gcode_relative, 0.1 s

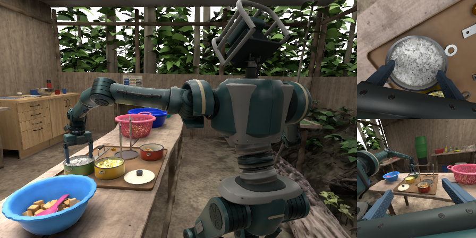R 411 -179 347, 2 100 -7, 100 -1 8, 110. L 346 673 77, -1 0 -100, 49 -87 0, 94. Base. Camera -646 476 459, 94 -27 -20, -27 -96 2

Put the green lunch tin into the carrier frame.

T2 G91 G1 X-0.3 Y-0.1 Z-1.8 A0.0 B0.0 C0.0 S109.8
